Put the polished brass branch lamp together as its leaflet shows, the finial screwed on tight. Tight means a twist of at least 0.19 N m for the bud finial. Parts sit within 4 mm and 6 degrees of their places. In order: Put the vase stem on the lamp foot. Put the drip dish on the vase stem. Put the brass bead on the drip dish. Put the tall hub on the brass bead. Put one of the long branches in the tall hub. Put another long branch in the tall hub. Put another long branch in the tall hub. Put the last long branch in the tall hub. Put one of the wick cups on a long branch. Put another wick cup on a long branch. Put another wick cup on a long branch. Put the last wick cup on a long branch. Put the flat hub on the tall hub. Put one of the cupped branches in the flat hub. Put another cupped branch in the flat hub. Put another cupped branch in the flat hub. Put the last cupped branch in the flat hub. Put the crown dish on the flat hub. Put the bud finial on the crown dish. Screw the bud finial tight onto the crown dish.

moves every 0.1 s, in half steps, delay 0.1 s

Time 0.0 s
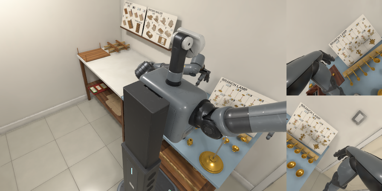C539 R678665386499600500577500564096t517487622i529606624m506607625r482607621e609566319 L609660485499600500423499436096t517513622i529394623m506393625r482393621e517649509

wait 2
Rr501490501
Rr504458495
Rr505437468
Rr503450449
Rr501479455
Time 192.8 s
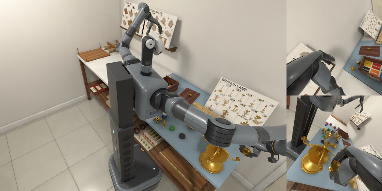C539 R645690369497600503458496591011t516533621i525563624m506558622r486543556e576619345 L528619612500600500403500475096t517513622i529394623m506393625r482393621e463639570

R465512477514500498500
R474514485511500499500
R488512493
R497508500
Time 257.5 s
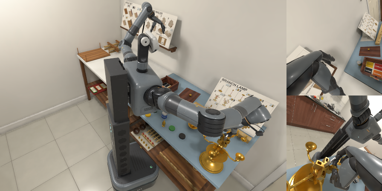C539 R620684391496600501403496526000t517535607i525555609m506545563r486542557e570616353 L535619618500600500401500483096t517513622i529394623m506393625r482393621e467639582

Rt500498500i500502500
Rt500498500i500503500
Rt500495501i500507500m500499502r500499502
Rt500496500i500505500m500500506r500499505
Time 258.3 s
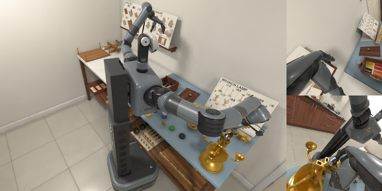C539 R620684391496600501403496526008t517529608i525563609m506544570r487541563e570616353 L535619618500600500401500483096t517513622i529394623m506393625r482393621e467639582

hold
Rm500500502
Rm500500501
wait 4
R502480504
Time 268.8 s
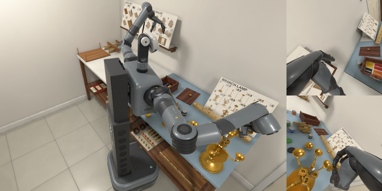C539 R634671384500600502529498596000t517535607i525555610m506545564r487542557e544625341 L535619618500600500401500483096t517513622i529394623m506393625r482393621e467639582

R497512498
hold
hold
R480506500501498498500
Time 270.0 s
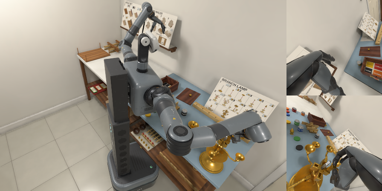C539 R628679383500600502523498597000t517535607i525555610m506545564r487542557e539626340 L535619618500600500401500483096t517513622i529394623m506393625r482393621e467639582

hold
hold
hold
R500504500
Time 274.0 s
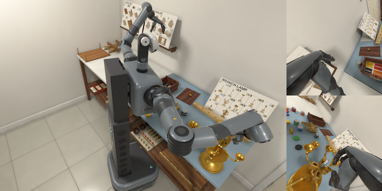C539 R630677383501600502523497597007t517530607i525562609m506543575r487540567e541626340 L535619618500600500401500483096t517513622i529394623m506393625r482393621e467639582

R532408505502544501500
R542404518502556501500
R551410535499558502500
R563430552499558502500
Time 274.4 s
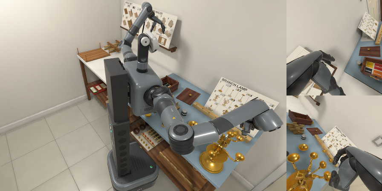C539 R636659384501600503549497587007t517530607i525563609m506543575r487540567e542624341 L535619618500600500401500483096t517513622i529394623m506393625r482393621e467639582

R572454564500558500500
R579484565500558500500
R584512558500556500500
R586536550501556498500
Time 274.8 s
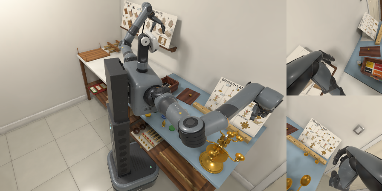C539 R651648396500600502581499559007t517530607i525563609m506543575r487540567e552618345 L535619618500600500401500483096t517513622i529394623m506393625r482393621e467639582

R583552543501556498500
R576566539500556500500e566486542
R570574537498556499500e568492546
R562576538500556497500e567496550
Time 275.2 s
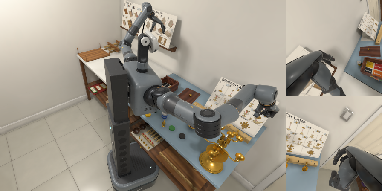C539 R667656405500600503597499526007t517530607i525563609m506543575r487540567e567614352 L535619618500600500401500483096t517513622i529394623m506393625r482393621e467639582

R547588540501556498500
R537594544500556497500
R525602545498558499500
R513606548498562499500
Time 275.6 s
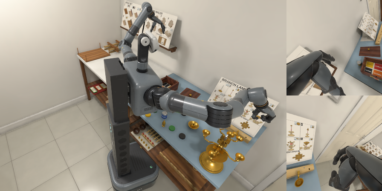C539 R680675415502600503598499479007t517530607i525563609m506543575r487540567e582614364 L535619618500600500401500483096t517513622i529394623m506393625r482393621e467639582

R500610551500562500500e564528583
R492610552500562500500
R489608550498562499500
R488604544500560497500
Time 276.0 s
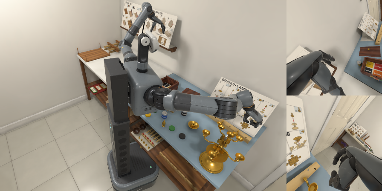C539 R682698426502600502579500438007t517530607i525563609m506543575r487540567e596621381 L535619618500600500401500483096t517513622i529394623m506393625r482393621e467639582

R489596540501554498500e532558586
R492584529500538500500e520552572
R494568518500522500500e512544550
R495540509501512498500
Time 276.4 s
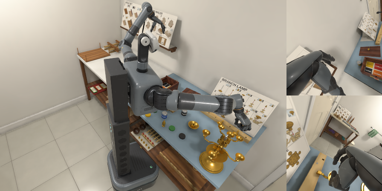C539 R680719435503600501550499413007t517530607i525563609m506543575r487540567e604633399 L535619618500600500401500483096t517513622i529394623m506393625r482393621e467639582

hold
R500500500
hold
hold
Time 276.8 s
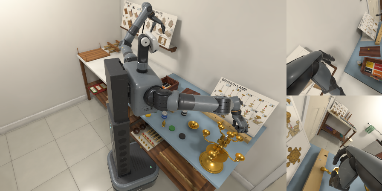C539 R679724436504600501545499411007t517530607i525563609m506543575r487540567e605637402 L535619618500600500401500483096t517513622i529394623m506393625r482393621e467639582

Re501486511
Re501472521
Re501466528
R500498500e499468530
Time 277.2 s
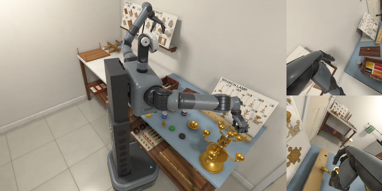C539 R679725436504600501545499411007t517530607i525563609m506543575r487540567e605634404 L535619618500600500401500483096t517513622i529394623m506393625r482393621e467639582

Re498470532
R501498498
hold
hold
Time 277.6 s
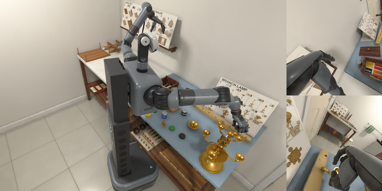C539 R679725436504600501545499411007t517530607i525563609m506543575r487540567e604628410 L535619618500600500401500483096t517513622i529394623m506393625r482393621e467639582

hold
hold
R511516506497500500500
R520532510e505550522
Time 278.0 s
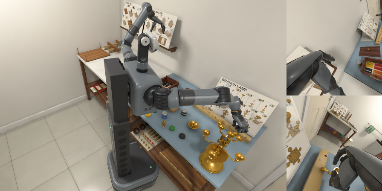C539 R679725436504600501545499411007t517530607i525563609m506543575r487540567e604628410 L535619618500600500401500483096t517513622i529394623m506393625r482393621e467639582

R517538511499500502500
R513534506
R506528502
R500524500
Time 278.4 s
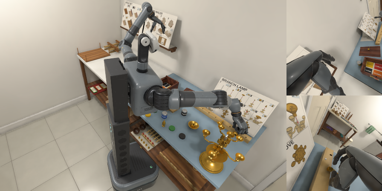C539 R683732437503600500545499411007t517530607i525563609m506543575r487540567e605638414 L535619618500600500401500483096t517513622i529394623m506393625r482393621e467639582

R499514502
hold
R500502500
Rt500502500i500498500
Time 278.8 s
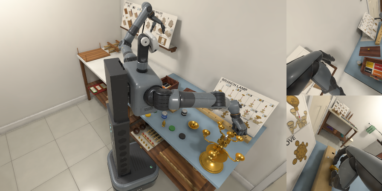C539 R683735438503600500545498411007t517530607i525563609m506543575r487540567e605640415 L535619618500600500401500483096t517513622i529394623m506393625r482393621e467639582

Rt500505500i499495500
hold
Ri499495500
Rt500497500i499495500
Ri499495500
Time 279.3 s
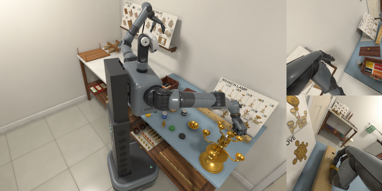C539 R683735438503600500545498411001t517534608i525558609m506543575r487540567e605640415 L535619618500600500401500483096t517513622i529394623m506393625r482393621e467639582

Rt501502499i500497498
Rt501511496i499492494m500500498r500500498
Rt503518492i499486490m500500497r500500497
Rt503518491i499485489m500500497
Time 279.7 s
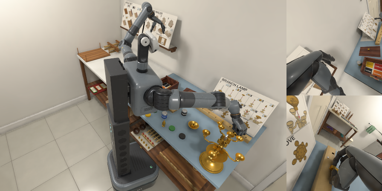C539 R683735437503600500545498411000t517534607i525555608m506543574r487540566e605640415 L535619618500600500401500483096t517513622i529394623m506393625r482393621e467639582

Rt503519490i499483488m500500497r500500497
Rm500500497r500500497
Rm500500497r500500497
Rm500500497r500500497
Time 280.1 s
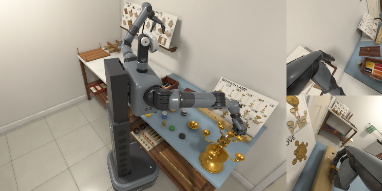C539 R683735437503600500545498411000t517535607i525555609m506544570r487540563e605640415 L535619618500600500401500483096t517513622i529394623m506393625r482393621e467639582

hold
R500500500m500500497r500501497
R500486500
R500470500
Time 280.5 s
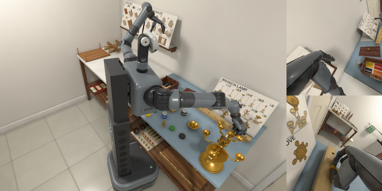C539 R683735437503600500545499411000t517535607i525555609m506544566r487541559e605640415 L535619618500600500401500483096t517513622i529394623m506393625r482393621e467639582

R498458499m500501498r500501498
R497452500
R492432501500504500500
R486408499499510502500e494436482
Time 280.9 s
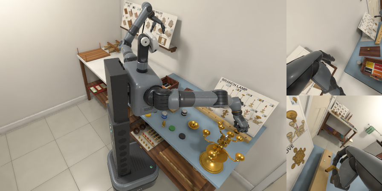C539 R683727437504600500545499411000t516535607i525555609m506545564r487542557e605635413 L535619618500600500401500483096t517513622i529394623m506393625r482393621e467639582

R469392504499518502500e490426484
R454386510499522502500e487428484
R446386521499524502500e483434489
R441388527498526503500e481440498
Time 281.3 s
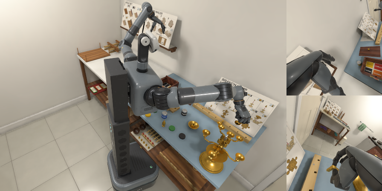C539 R675703439504600499532498405000t516535607i525555609m506545564r487542556e603620408 L535619618500600500401500483096t517513622i529394623m506393625r482393621e467639582

R440392531499526504500e481444505
R441394533499526504500
R447396529498524503500
R457404519498522503500
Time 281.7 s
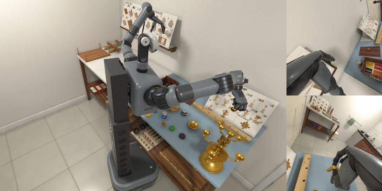C539 R663680446502600498514498401000t515536607i525555609m506545564r487542556e599608408 L535619618500600500401500483096t517513622i529394623m506393625r482393621e467639582

R478426498499518504500
R500450480500514503500
R508476481
R505492491
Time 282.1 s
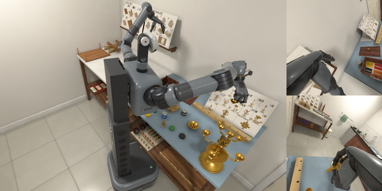C539 R659666446501600498503498400000t515536607i525554609m506545564r487542556e596602408 L535619618500600500401500483096t517513622i529394623m506393625r482393621e467639582

hold
hold
Rt508517491i499484488r500501500
hold
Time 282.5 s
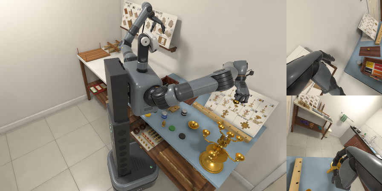C539 R660665445501600498502498400000t513537606i525554608m506545564r486542556e596602407 L535619618500600500401500483096t517513622i529394623m506393625r482393621e467639582

B497500498
B488500494
B474500487
B461501481
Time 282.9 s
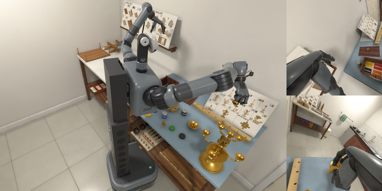C539 R657666442500600497501497400000t514537606i525554608m506545564r486543556e594602406 L535620617499600499401499484096t517513622i529394623m506393625r482393621e466639581

B451501475
R491492493 L491494493 B444501472
B439502470
R500500500 B437502469
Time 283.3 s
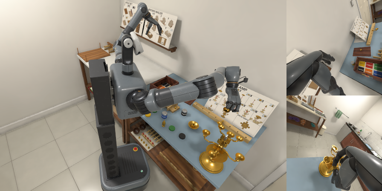C539 R634665422500600498494498400000t514537606i525554608m506545564r486543556e571602392 L525619605500600500400500491096t517513622i529394623m506393625r482393621e456639576

B440502471
B445501475
B454501478
Rt509517490 B464501483
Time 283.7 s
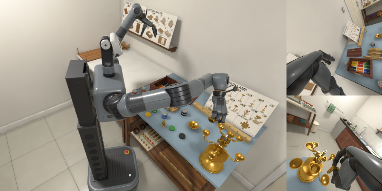C539 R606665401501600498485498401000t514537606i525554608m506545564r486543556e541602377 L514619594500600500400500500096t517513622i529394623m506393625r482393621e442639570

R508502506 B477500489
R509504505 L508504503
hold
hold
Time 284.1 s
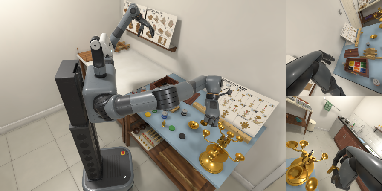C539 R597665396501600498483498402000t515536606i525554608m506545564r486543556e528602372 L509619590500600500400500503096t517513622i529394623m506393625r482393621e436639568

R502502501499502502500
hold
R495496496500500500500
L498498499
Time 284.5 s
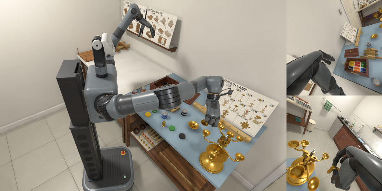C539 R598665396500600497482497402000t515536607i525554608m506545564r486543556e529602373 L510619591500600500400500503096t517513622i529394623m506393625r482393621e436639568

hold
R502500501
hold
R502500494
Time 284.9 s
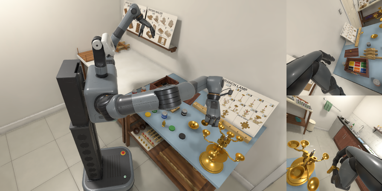C539 R599665396500600497482497402000t515536607i525554608m506545564r486543556e529602372 L511619591500600500400500503096t517513622i529394623m506393625r482393621e436639568

R519510469500508500500e503500510
R537524443500514500500e510512513
R542542444500512500500e515528507
R532554456500508500500t510518490e516534502
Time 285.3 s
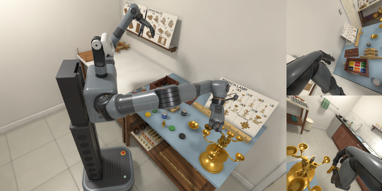C539 R603669388499600497476497403000t515536607i525554609m506545564r486543556e530603374 L510619591500600500400500503096t517513622i529394623m506393625r482393621e436639568

R516536480
R502512494
hold
hold
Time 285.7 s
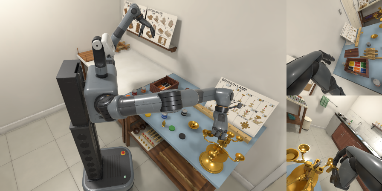C539 R607676384499600497474497404000t517536607i525554609m506545564r486543556e532608374 L511619591500600500400500503096t517513622i529394623m506393625r482393621e437639568

hold
R501500498
R501500498
R501498498
